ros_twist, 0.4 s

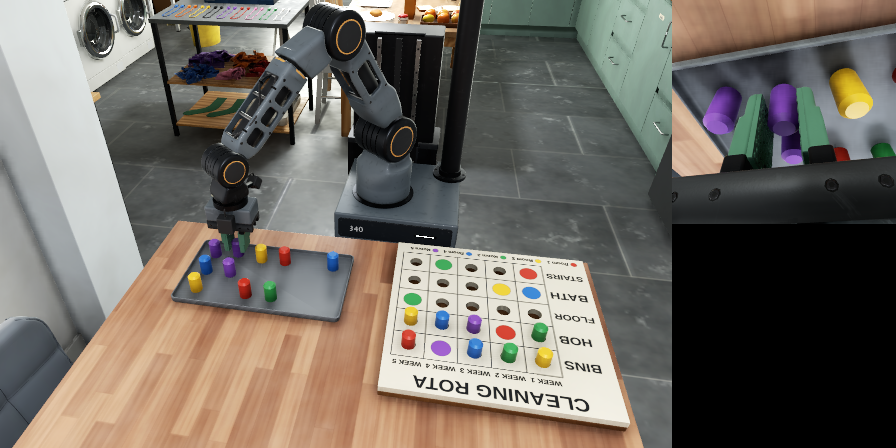R 400 -268 977, 0 0 -100, -4 100 0, 23. Base. Camera 1215 131 1665, -79 -18 -59, -21 98 -1

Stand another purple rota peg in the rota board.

twist: {linear: {x: 0.014, y: 0.117, z: 0.131}, angular: {x: 0.00, y: 0.00, z: 0.00}}
gripper: {position: 0.000}
cmd_vel: {linear: {x: 0.000, y: 0.000}, angular: {z: 0.000}}
